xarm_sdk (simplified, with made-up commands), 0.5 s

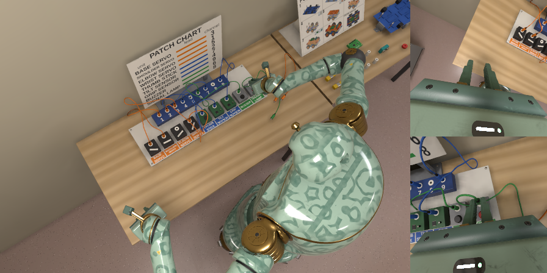R 462 -362 80, 62 -20 -76, -31 -95 0, 11. L 415 397 250, 50 -5 -87, -10 -100 0, 26. Base. Camera 161 393 1412, 21 -28 -93, -78 -62 1
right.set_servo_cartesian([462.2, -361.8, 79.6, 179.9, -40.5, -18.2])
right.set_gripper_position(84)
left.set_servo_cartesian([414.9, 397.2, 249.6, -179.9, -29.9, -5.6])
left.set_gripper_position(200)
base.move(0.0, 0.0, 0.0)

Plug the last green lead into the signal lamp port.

right.set_servo_cartesian([474.8, -365.2, 70.2, 180.1, -41.2, -18.3])
right.set_gripper_position(0)
left.set_servo_cartesian([414.9, 397.1, 249.6, -179.9, -29.9, -5.6])
